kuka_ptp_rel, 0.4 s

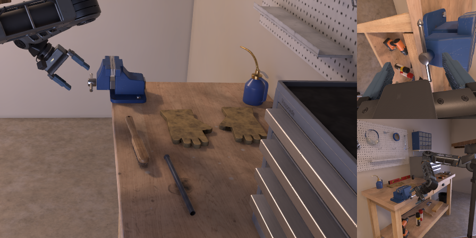R joints 25 103 -116 118 57 -99 52, 840 55 943, 53 -55 -65, 45 -47 76, 94. Torso joints 304. Camera -250 -1123 1571, 75 50 -44, 58 -81 8

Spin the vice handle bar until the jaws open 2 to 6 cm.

PTP_REL {A1 -4.33, A2 -4.45, A3 -3.85, A4 -9.16, A5 -3.15, A6 3.55, A7 -1.58}
SET_torso({t1 -1.3})
